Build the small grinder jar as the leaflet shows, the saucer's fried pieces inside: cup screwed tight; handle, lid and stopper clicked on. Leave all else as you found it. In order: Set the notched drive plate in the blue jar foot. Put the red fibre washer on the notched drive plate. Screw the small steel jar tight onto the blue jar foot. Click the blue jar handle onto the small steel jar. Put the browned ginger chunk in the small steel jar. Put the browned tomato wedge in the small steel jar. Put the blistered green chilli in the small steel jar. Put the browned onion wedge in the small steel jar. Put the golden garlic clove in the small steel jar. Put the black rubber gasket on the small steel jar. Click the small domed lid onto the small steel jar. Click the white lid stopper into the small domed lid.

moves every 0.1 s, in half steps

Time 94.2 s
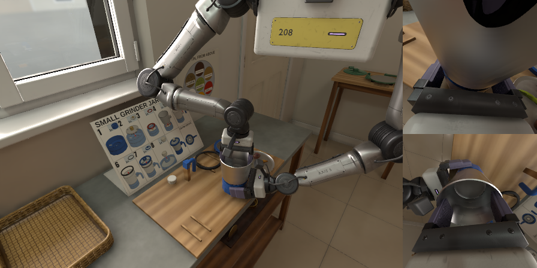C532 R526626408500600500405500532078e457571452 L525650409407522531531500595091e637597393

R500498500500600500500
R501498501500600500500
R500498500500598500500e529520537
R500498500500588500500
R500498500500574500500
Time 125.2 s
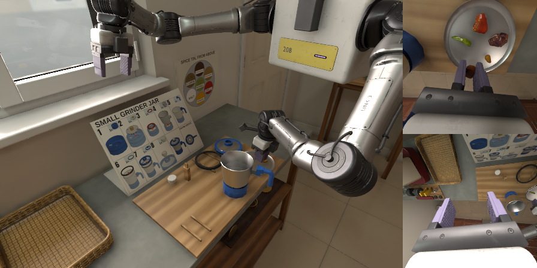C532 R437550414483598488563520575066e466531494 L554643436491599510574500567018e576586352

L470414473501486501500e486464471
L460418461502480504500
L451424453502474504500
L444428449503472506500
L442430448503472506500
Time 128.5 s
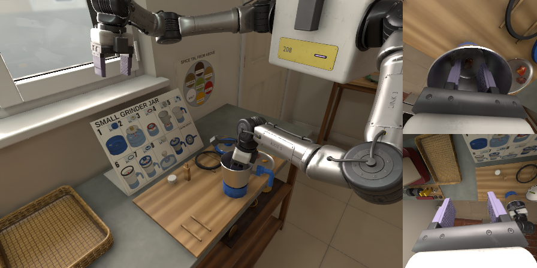C532 R436550414483598488563520575066e466531494 L525636408477597507529500596034e583579339

L500472500
L500442500
L499426499
L501422501e487474488
L503416508
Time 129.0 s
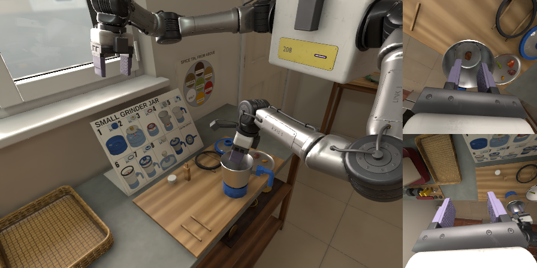C532 R436550414483598488563520575066e466531494 L526619409477597507529500596034e580573336

L507420519501502501514
L515452549502504507500
L526492575503506511500
L533528592505508512500
L533544592506508514500
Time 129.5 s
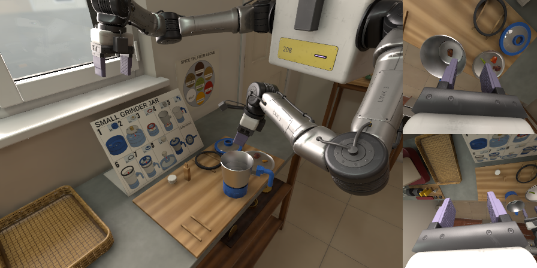C532 R436550414483598488563520575066e466531494 L532615426469594511534500594048e574575342

L531550590506508514500
L531552588505508512500e503560562
L530558583505508512500e509560562
L528564576505508510500e514552556
L520568556503506508500
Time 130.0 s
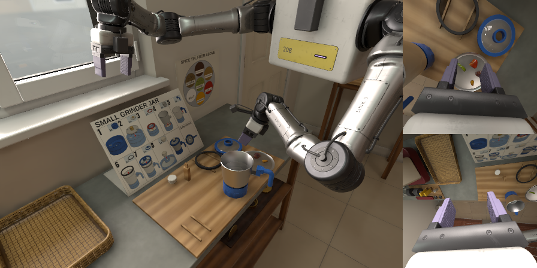C532 R437549414483598488563520575066e466531494 L539630448460590518541500591048e575591359

L513570536503504506500
L508564518502502504500
L503552506
L500530500501500501500
hold
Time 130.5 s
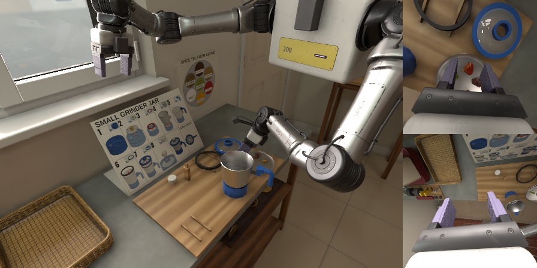C532 R436550414483598488563520575066e466531494 L540643451458588519542500591048e579596363

hold
hold
L501518501500506500495
L504536504500514500500
L506544505500514500500
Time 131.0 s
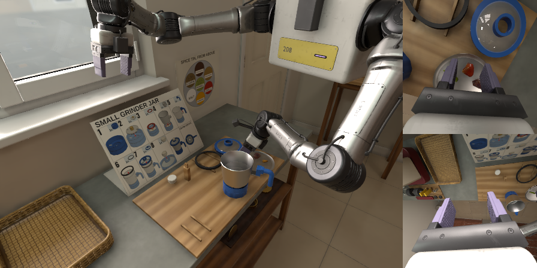C532 R436550414483598488563520575066e466531494 L541648452459588522547500588048e580596363

L504542504500512500500
L503536503
L501528501
L501516501500502500500
L500506500
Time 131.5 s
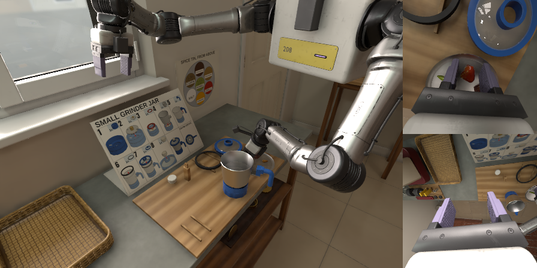C532 R436550414483598488563520575066e466531494 L542655453460588524551500586043e580597364

hold
L500502500500500500495
hold
hold
L500502500500500500495
hold
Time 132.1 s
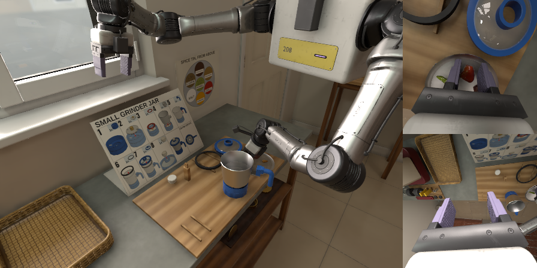C532 R436550414483598488563520575066e466531494 L542655453460588524552500586034e580597364

L499502499500498500495
hold
L500502500500500500495
hold
L500502500500500500495
hold
L501502499500500500495
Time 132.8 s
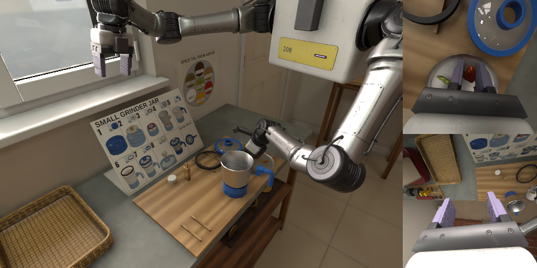C532 R436550414483598488563520575066e466531494 L541655453460588524551500586025e580597364

L501502499500500500504
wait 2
L500476500
L500446497
L495424488500496497500e485482481
L489418476498492496500e485476475
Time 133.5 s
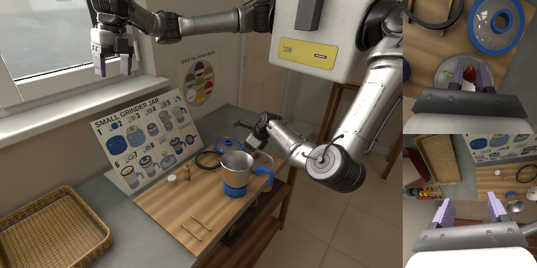C532 R436550414483598488563520575066e466531494 L541646451460589524550500586025e578595361

L484420458497488494500e484470467
L477424445497484492500
L475430432498480490500
L472432429497478489500
L472436426497476489500
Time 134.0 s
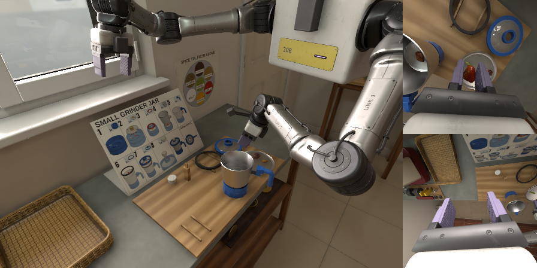C532 R437550414483598488563520575066e466531494 L536625436464592516536498593025e575585351

L471436425497476489500
L474436425495478490500
L472438426495478490500
L471452425497476489500
L472474426497476489500e514472470
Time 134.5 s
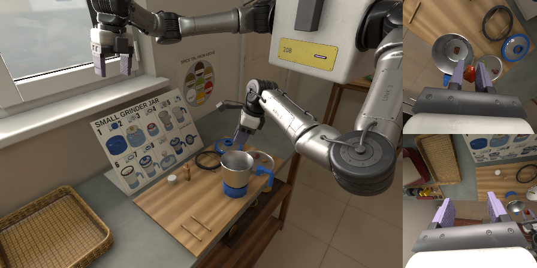C532 R436550414483598488563520575066e466531494 L528609416471596506515499599025e575572339

L482516446497482492500e520496483
L490552472497490494500e521518498
L497562492500494497500
L499550499
L500528500
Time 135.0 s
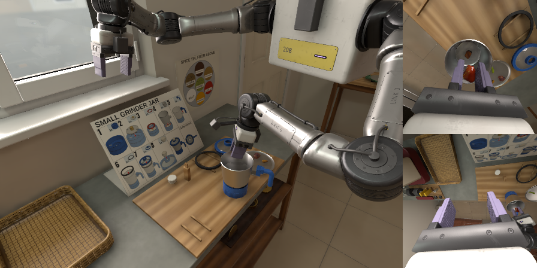C532 R437550414483598488563520575066e466531494 L525619408476597502505500600025e580575338

hold
hold
hold
L501524499
L500548500
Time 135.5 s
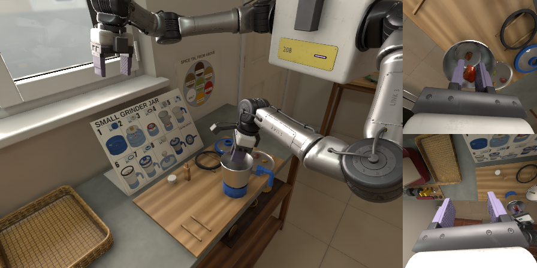C532 R436550414483598488563520575066e466531494 L526624408476597502505500600025e581576338

L500554500
L500548500
L500544500
L500538500500500500516
L501524501
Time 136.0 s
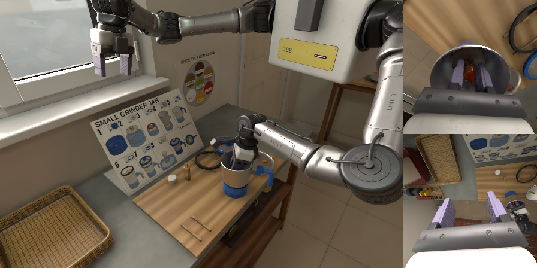C532 R436550414483598488563520575066e466531494 L526636408476597502505500600025e583581341

hold
hold
hold
hold
hold
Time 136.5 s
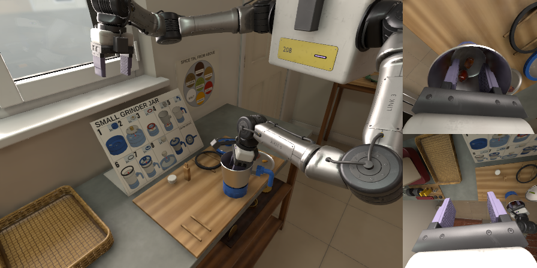C532 R436550414483598488563520575066e466531494 L526636408476597502505499600041e583581341

hold
hold
hold
L499470499
L499440499
L499424499
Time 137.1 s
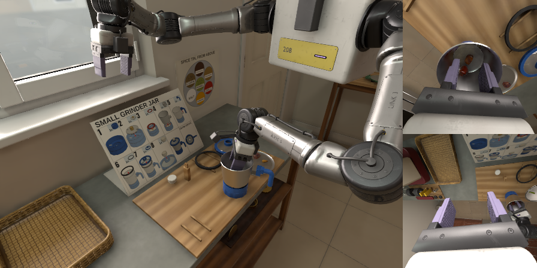C532 R436550414483598488563520575066e466531494 L525628408476597502505499600041e582579339

L502420504499498501504
L511422518497494503500
L519432536497486506500
L531474561498476511500e481534542
L542520579498470514500e491564567
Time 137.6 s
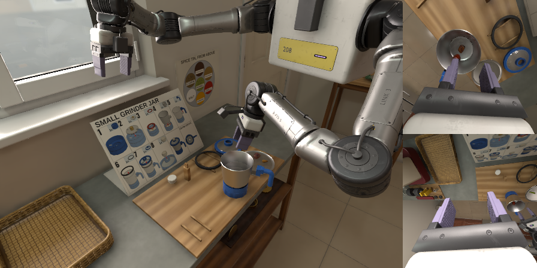C532 R436549414483598488563520575066e466531494 L531613417469595496491501600045e576577342

L548546587498468517500e497576581
L545550581497468519500e504574585
L540560572497470516500
L536570562498474511500
L526576543499482510500
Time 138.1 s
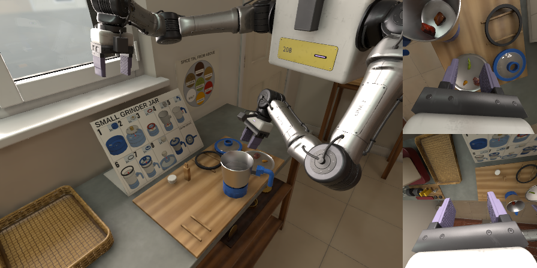C532 R436550414483598488563520575066e466531494 L542630437459590484465501594045e578596364

L515576525499490507500
L506568508
L503554503500498500500
L501530499
L500510500
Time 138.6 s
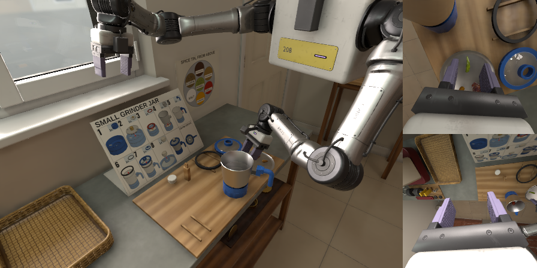C532 R437550414483598488563520575066e466531494 L543643439458589482461500592045e583601368

hold
hold
L499520499500500500495
L499540499
L499544499
L499538499501498501500
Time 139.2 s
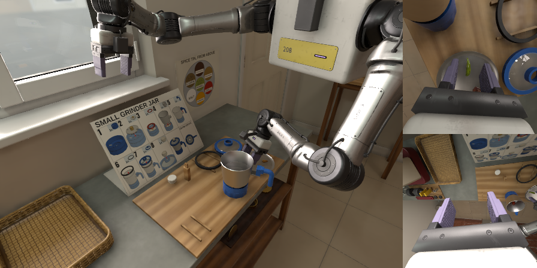C532 R437550414483598488563520575066e466531494 L542650439458589482461500592041e584602369

L499534499501498501495
L500528500500500500500
L500516500500502500496
hold
hold
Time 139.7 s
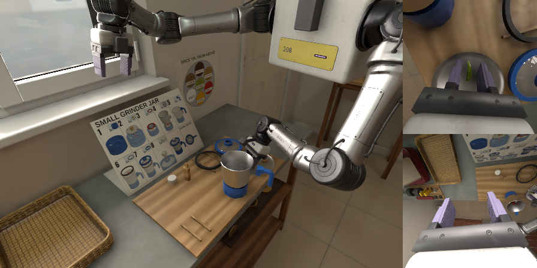C532 R436550414483598488563520575066e466531494 L542655439457589482461500592032e586603370

L500504500500500500495
hold
L500504500500500500495
hold
L500504500500500500495
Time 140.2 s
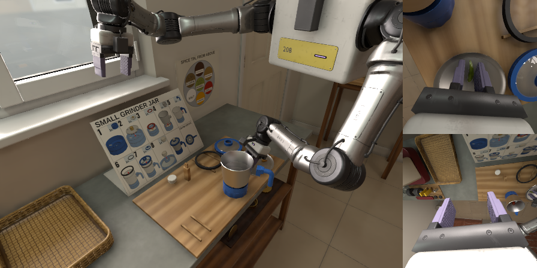C532 R436550414483598488563520575066e466531494 L542655439457589482461500592022e586603370

hold
L500504500500500500495
hold
L500504500500500500496
hold
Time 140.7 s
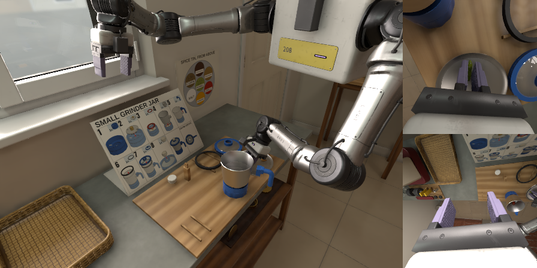C532 R436550414483598488563520575066e466531494 L542655439457589482461500592011e585603370

hold
hold
L500476500500498500497
L500448500
L497426497500500500500
L494418492501500499500
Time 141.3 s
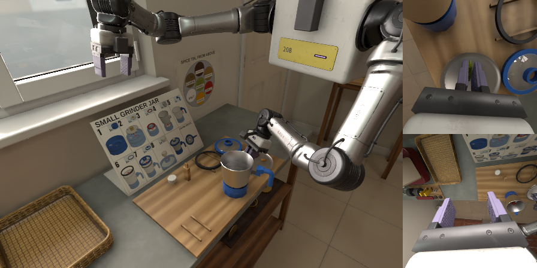C532 R436550414483598488563520575066e466531494 L542646439457589482461500592010e584601368

L489416482501500496500
L484418472503498494500
L478420459502498491500
L473426449504498490500
L469430442504498490500
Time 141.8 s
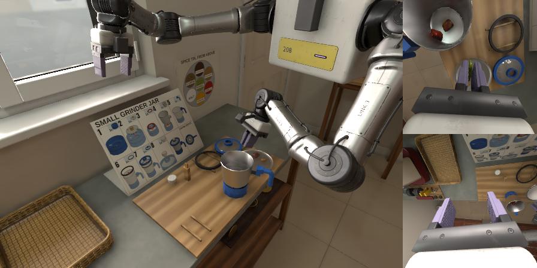C532 R436550414483598488563520575066e466531494 L537624430463592484460500591010e578594360

L467432438505496488500
L467432438505496488500e482448449
L466438437505498488500e470422438
L466458437505498488500e477418436
L467486441505496488500e499446450
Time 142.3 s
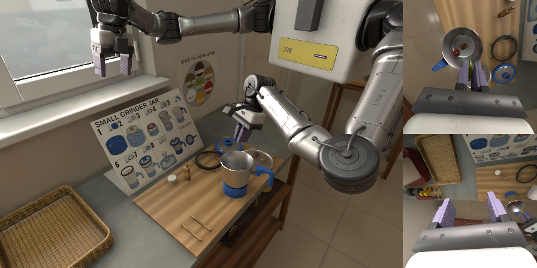C532 R436549414483598488563520575066e466531494 L528608413474596488457500590010e573577345

L481526461504498490500
L492558485
L498564496
L500550500
L500528500
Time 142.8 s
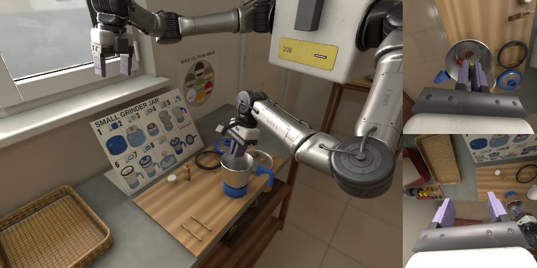C532 R437550414483598488563520575066e466531494 L526619407478597489457500590010e577578342

L500508500500498500500
hold
hold
L500524500
L500546500
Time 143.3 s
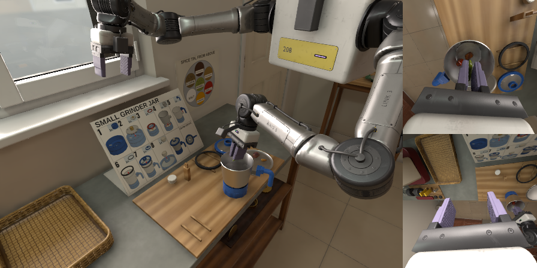C532 R436549414483598488563520575066e466531494 L526622407478597489456500590010e578579343

L501552501
L500548500
L500544500
L500538500500500500516
L500522500
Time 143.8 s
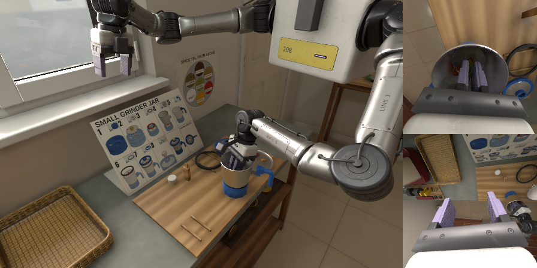C532 R437550414483598488563520575066e466531494 L526635407478597489456500590010e581583345

hold
hold
hold
hold
hold
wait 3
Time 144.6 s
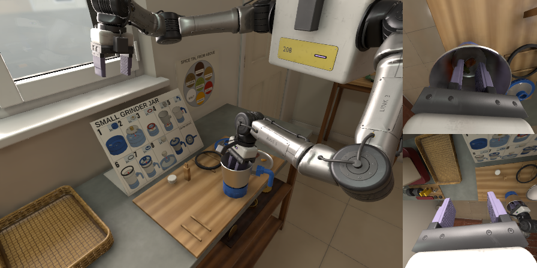C532 R436550414483598488563520575066e466531494 L526635407478597489456500590026e581584345

L500472500
L500442500
L500424500
L501420501500502500526
L506420511500514500500
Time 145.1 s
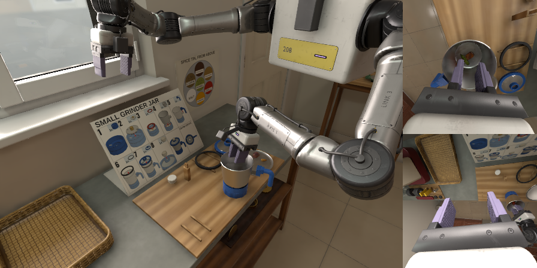C532 R436550414483598488563520575066e466531494 L526621408478597489456500590026e578578342

L511428521499528499500
L519456533497542497500
L523486543498550496500e481490507
L528506547498556496500e485498511
L526518545497558497500
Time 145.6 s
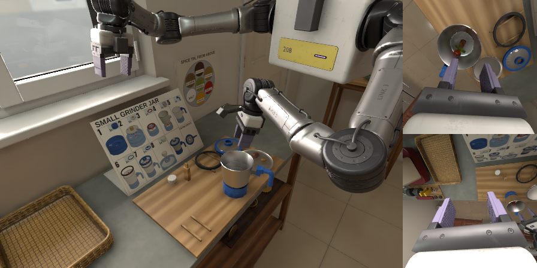C532 R437550414483598488563520575066e466531494 L531611417477597497494502600051e572573343

L528522544497556497500
L529524545498556496500
L529524545498556496500
L526524545498556496500
L526524545498556496500
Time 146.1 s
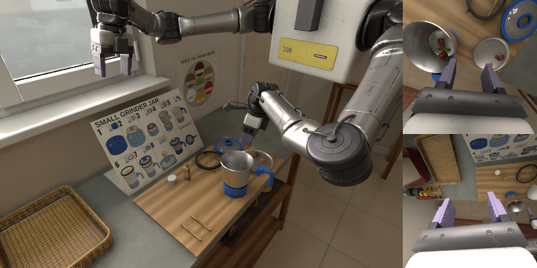C532 R437550414483598488563520575066e466531494 L539618429481598505546504589052e566572347

L529524545498558496500
L531524544498558496500e479502527
L528524544499556499500
L528524544499556499500
L529524542498556496500
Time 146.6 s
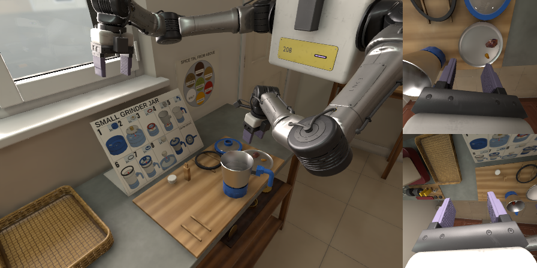C532 R437550414483598488563520575066e466531494 L546624441488599512585504552052e559571355

L529524542498556496500
L529524545498556496500e458482546
L529530542497556497500e452472553
L526538540497554497500e451468558
L524550533498550496500e449462565
